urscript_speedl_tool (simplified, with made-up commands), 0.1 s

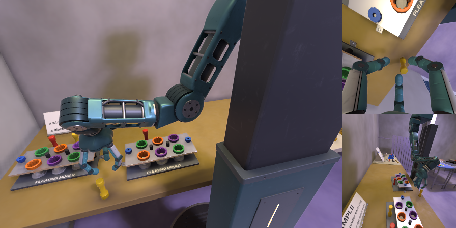R -229 399 382, 0 100 1, 24 0 -97, 48, tips 0 -33 152, 28 16 152, -28 16 152. Base. Camera 511, -2 49 87, 100 3 0

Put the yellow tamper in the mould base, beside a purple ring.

speedl(in_tool([-0.057, 0.072, 0.019, 0.03, 0.03, -0.12]), a=5)
rq_move(172)
set_thumb([0.000, 0.000, 0.000])
set_index([0.000, 0.000, 0.000])
set_middle([0.000, 0.000, 0.000])
set_base([0.000, 0.000, 0.00])
